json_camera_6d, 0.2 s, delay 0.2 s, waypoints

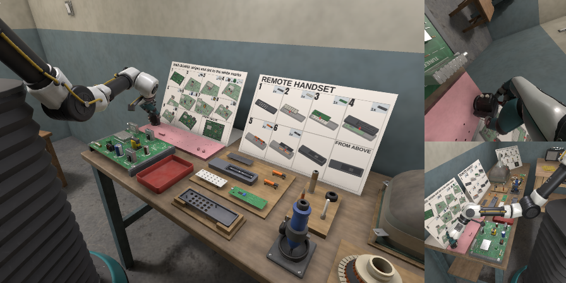R -271 -127 1072, 33 55 77, -78 -30 55, 28, tips 15 17 124, 14 77 125, 6 43 70, -10 40 62, -21 39 56. Base. Camera 465, 0 -88 -48
{"arm": {"position": [-0.271, -0.127, 1.072], "rotation": [-0.533, 0.780, -0.329, -0.778, -0.298, 0.553], "gripper": 0.028, "thumb": [0.015, 0.017, 0.124], "index": [0.014, 0.077, 0.125], "middle": [0.006, 0.043, 0.070], "ring": [-0.010, 0.040, 0.062], "little": [-0.021, 0.039, 0.056]}, "base": [0.000, 0.000, 0.000]}

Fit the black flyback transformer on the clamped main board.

{"arm": {"position": [-0.271, -0.140, 1.055], "rotation": [-0.526, 0.783, -0.331, -0.783, -0.294, 0.548], "gripper": 0.013, "thumb": [0.017, 0.046, 0.117], "index": [0.018, 0.047, 0.117], "middle": [0.006, 0.043, 0.068], "ring": [-0.010, 0.040, 0.060], "little": [-0.020, 0.039, 0.055]}, "base": [0.000, 0.000, 0.000]}
